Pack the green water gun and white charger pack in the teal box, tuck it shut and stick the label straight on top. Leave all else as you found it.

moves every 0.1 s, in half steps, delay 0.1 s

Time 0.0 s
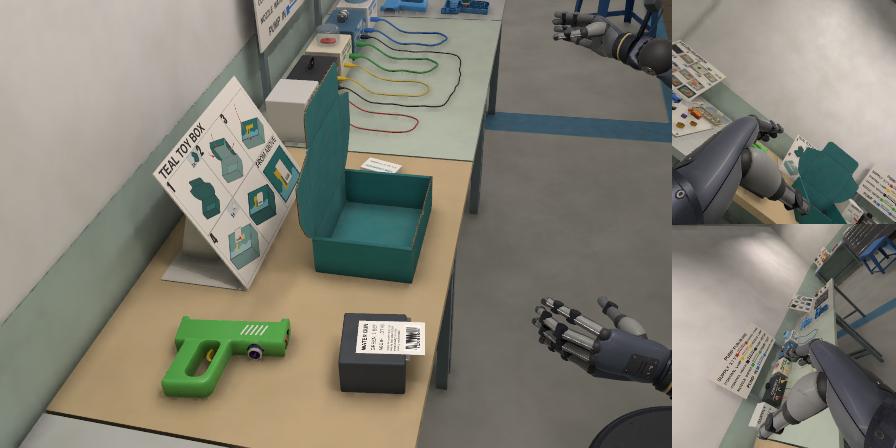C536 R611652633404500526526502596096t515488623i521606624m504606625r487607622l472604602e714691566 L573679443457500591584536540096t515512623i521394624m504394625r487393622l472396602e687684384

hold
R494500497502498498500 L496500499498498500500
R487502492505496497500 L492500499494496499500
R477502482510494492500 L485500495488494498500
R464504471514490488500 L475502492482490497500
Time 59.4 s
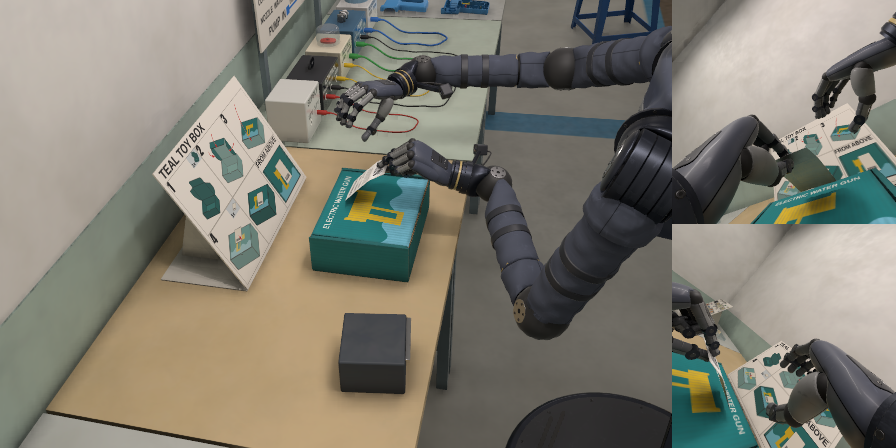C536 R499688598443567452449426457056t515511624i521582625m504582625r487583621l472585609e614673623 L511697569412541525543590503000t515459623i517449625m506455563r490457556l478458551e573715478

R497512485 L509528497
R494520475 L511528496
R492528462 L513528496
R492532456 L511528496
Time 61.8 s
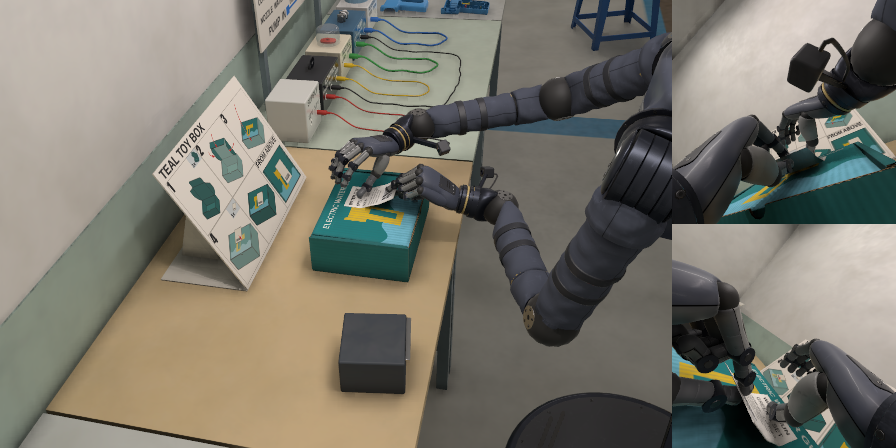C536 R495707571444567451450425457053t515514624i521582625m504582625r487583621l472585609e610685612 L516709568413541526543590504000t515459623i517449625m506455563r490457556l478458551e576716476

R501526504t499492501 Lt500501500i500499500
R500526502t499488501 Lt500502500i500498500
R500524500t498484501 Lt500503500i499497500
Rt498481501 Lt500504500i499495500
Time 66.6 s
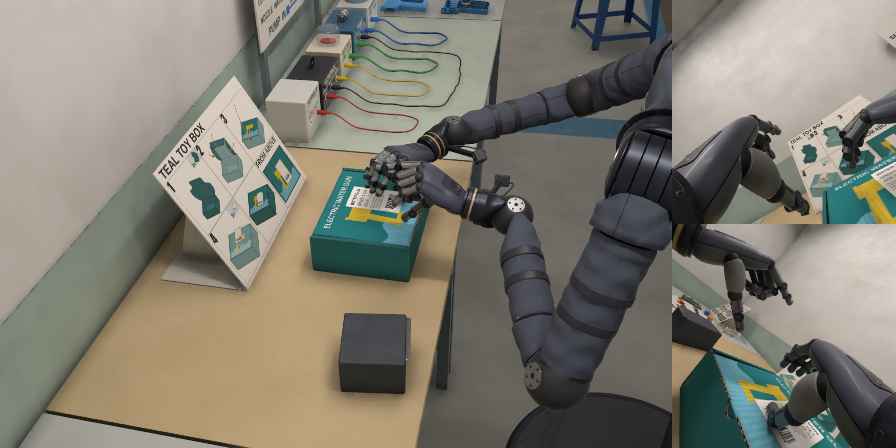C536 R512708561443567452450426456056t517511621i521582625m504583625r487583621l472585609e624687619 L512686534416546528544589485072t515512623i515394624m506456574r490460566l479461559e567711439

R442520506t499487500 L435450501496490487500e452488544
R437520513t497489500 L445458498496492489500
R436520517t495487500 L460470499497494493500
R438520519t493488500 L471482501499496496500
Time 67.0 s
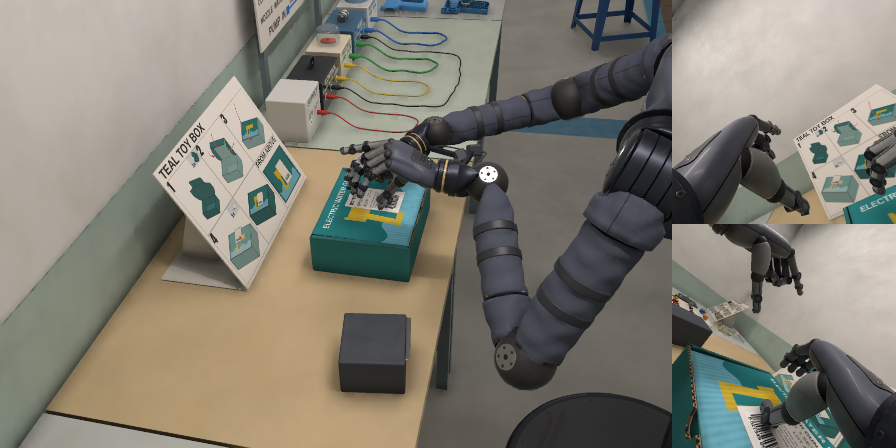C536 R501708562444567451449426456056t526511621i521582625m504583625r487583621l472585609e615686614 L499675533419554521552584487072t515512623i515394624m506456574r490460566l479461559e557709448

R447520523t492486500
R458520529t489488500 L492500501500498498500
R473520540t486486500 L496502501
R487520551t487488500
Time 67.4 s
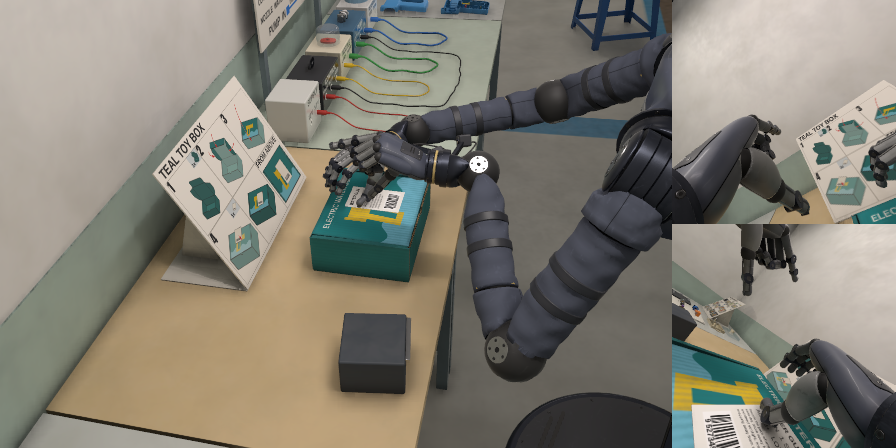C536 R491708566444567451449426457054t525513621i521582625m504583625r487583621l472585609e604684608 L496673532419556519555583488072t515512623i515394624m506456574r490460566l479461559e554708451

R502518555t488485500
R515518555t487487499
R529518544t488485499
R538518529t490486499
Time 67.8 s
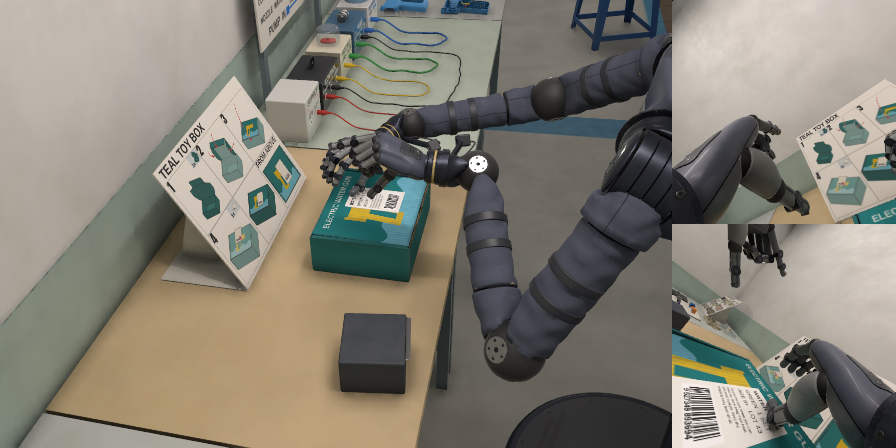C536 R491708575444567451449425457052t517516621i521582625m504583625r487583621l472585609e605683609 L496673532419556519555583488072t515512623i515394624m506456574r490460566l479461559e554708451

R547516512t495483500
R553514499t499484500
R559514490t501482500
R561514486t503484500
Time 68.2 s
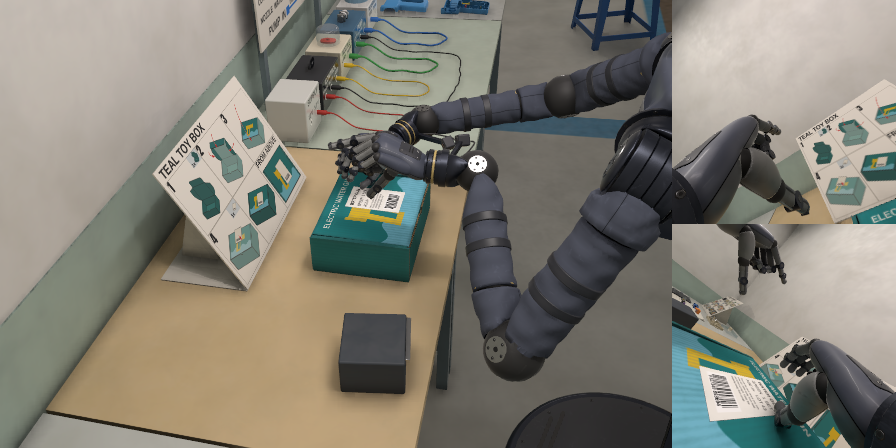C536 R500708578443567452450425456051t506516620i521582625m504583625r487583621l472585609e615685615 L496673533419556519555583488072t515512623i515394624m506456574r490460566l479461559e554708451

R560512484t504483501
R558510484t506485501e554514514
R549502486t508486501e547510512
R538492491t509485501
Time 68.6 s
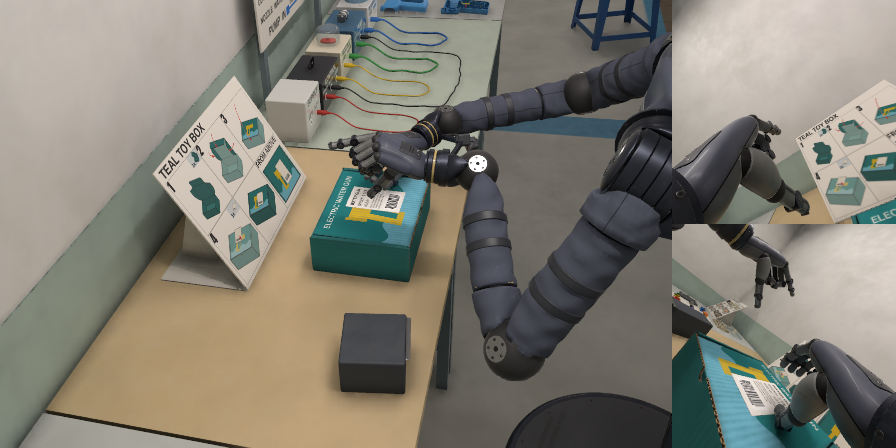C536 R512708575443567452450426456055t506513620i521582625m504583625r487583621l472585609e627686620 L496673533419556519555583488072t515512623i515394624m506456574r490460566l479461559e554708451

R525482494t510488500
R515474497t509492500
R506474499t505498500
R502478500t498505503
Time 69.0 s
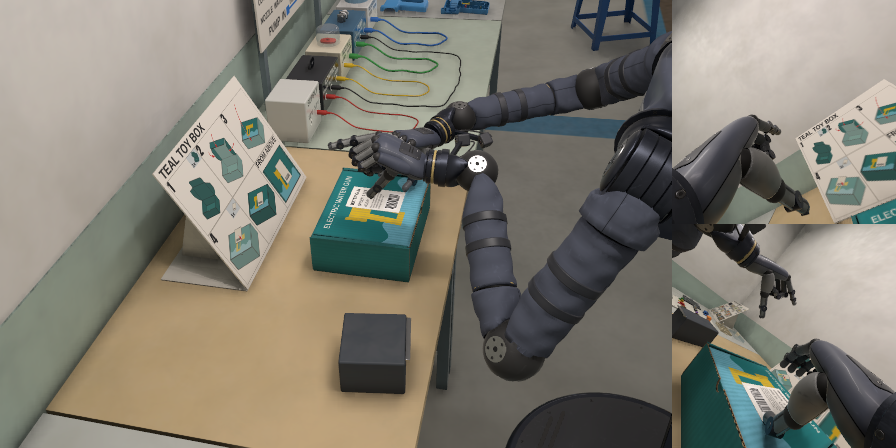C536 R518705573444567452449426456067t518500621i521582625m504583625r487583621l472585609e632685624 L496673533419556519555583487072t515512623i515394624m506456574r490460566l479461559e554708451

Rt496511503
hold
Rt499507500
Rt499503500
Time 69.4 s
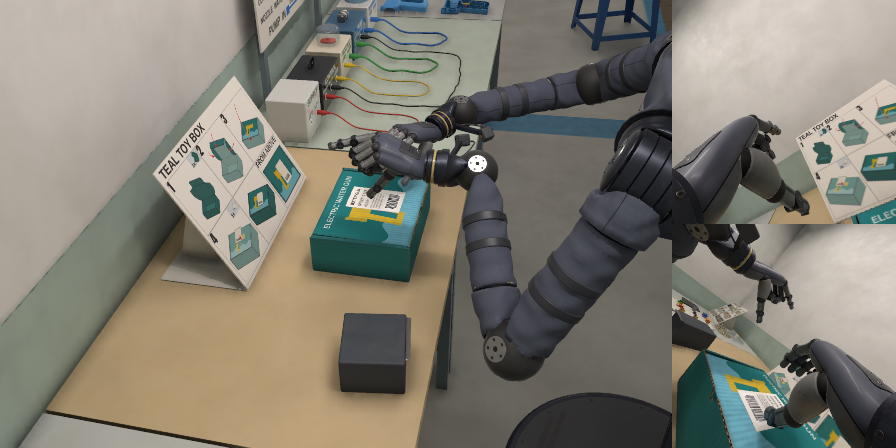C536 R518702573444567451449426456059t516508624i521582625m504583625r487583621l472585609e632683625 L496673533419556519555583488072t515512623i515394624m506456574r490460566l479461559e554708451

hold
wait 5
R503490507t500493500i500508500m500507500r500508500l500507499
R503480515t500488500i500512500m500512500r500512500l500511498
R505464529
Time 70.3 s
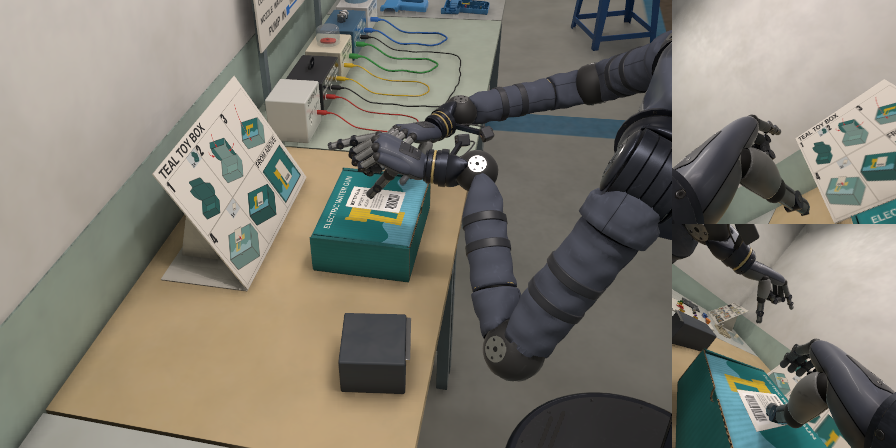C536 R518701574444567451449426456063t515508624i521586625m504586625r487587621l472589609e633682626 L495673533419556519555583488072t515512623i515394624m506456574r490460566l479461559e554708451

R509452540r500505500
R511440551i500502500
R512432557
R512426559
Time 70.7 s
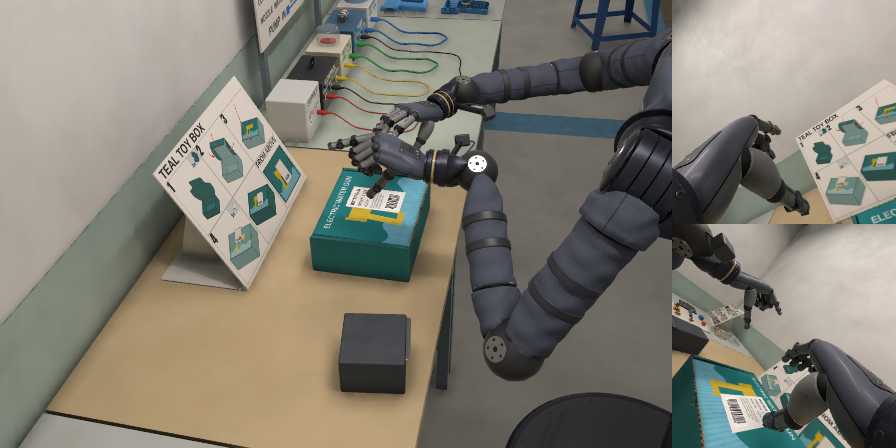C536 R520690583443567451449426456080t515499624i521594625m504594625r487595621l473594607e636674631 L496673533419556519555583488072t515512623i515394624m506456574r490460566l479461559e554708451

R512428559
R511436553
R510446544
R507460532
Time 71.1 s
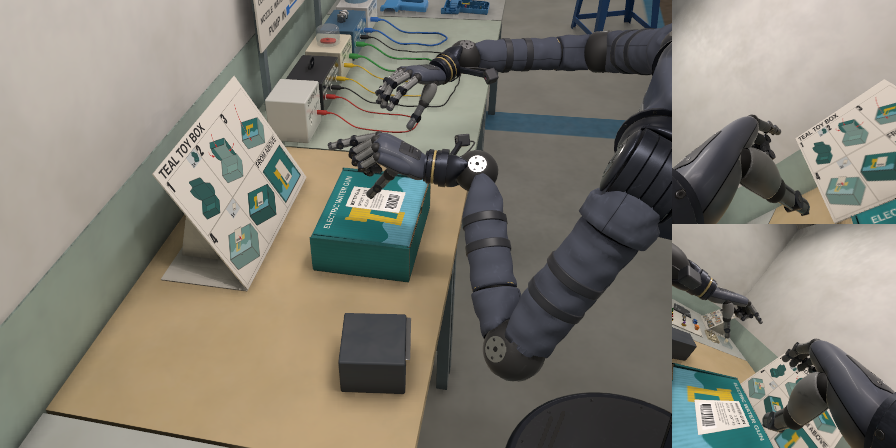C536 R522677594443567452450426456080t515499624i521595625m504594625r487595621l473594607e638668635 L496673533419556519555583488072t515512623i515394624m506456574r490460566l479461559e554708451

R504474521
R502488511
hold
hold
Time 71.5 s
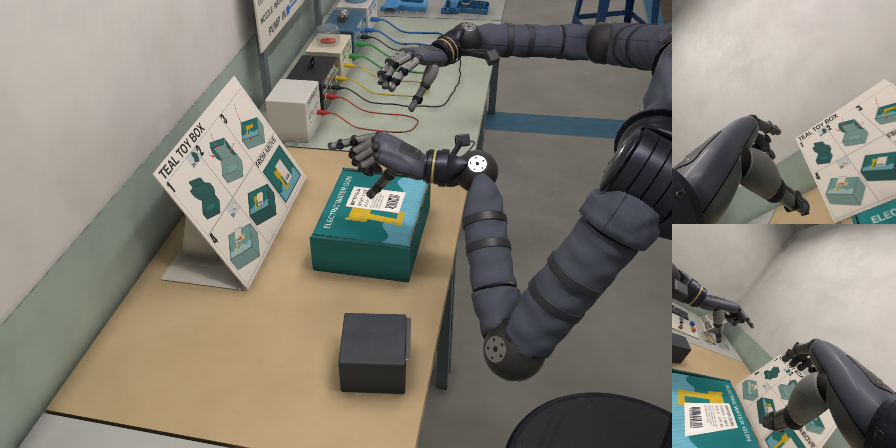C536 R523670599444567451449425456080t515499624i521595625m504594625r487595621l473594607e639664636 L496673533419556519555583487072t515512623i515394624m506456574r490460566l479461559e554708451

hold
hold
hold
hold
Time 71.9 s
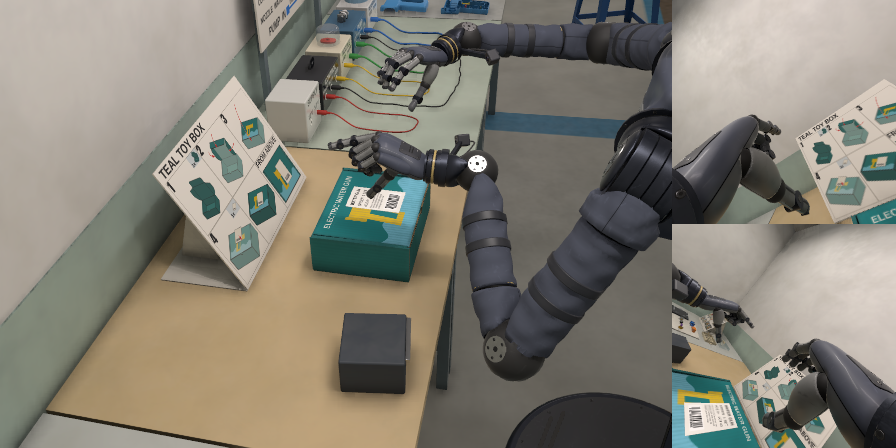C536 R523671599444567451449425456080t515499624i521595625m504594625r487595621l473594607e639664636 L496673533419556519555583487072t515512623i515394624m506456574r490460566l479461559e554708451

hold
hold
hold
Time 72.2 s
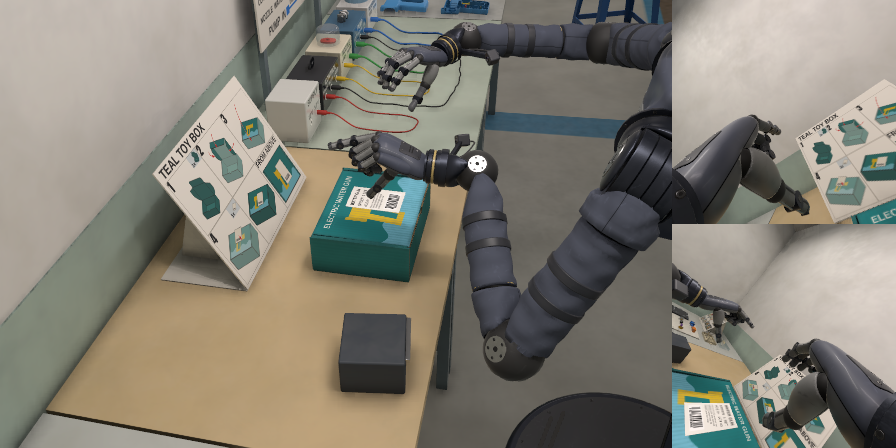C536 R523671599444567451449425456080t515499624i521595625m504594625r487595621l473594607e639664636 L496673533419556519555583488072t515512623i515394624m506456574r490460566l479461559e554708451

hold
hold
hold
hold
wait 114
done
